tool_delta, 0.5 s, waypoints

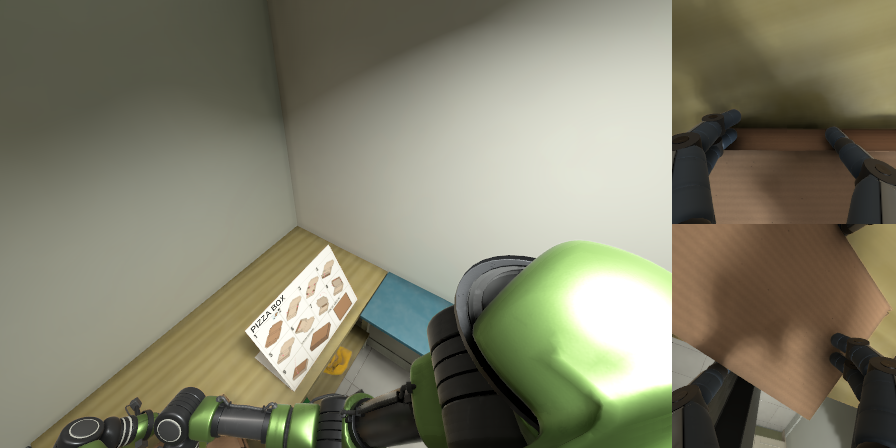R -331 876 70, -2 100 8, 2 -8 100, 103, tips 0 -62 144, 12 58 146, -12 58 147. L -501 931 124, 0 100 1, 82 -1 58, 95, tips 0 55 146, 12 -54 147, -12 -60 146. Base. Head -33 41. Camera 1832, 0 66 75, 100 0 0

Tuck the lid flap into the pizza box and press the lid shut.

R495496514495500504483t500507502i500500501m500500500 L497501501500499499497t500502499i500500500m500511501 B500500500
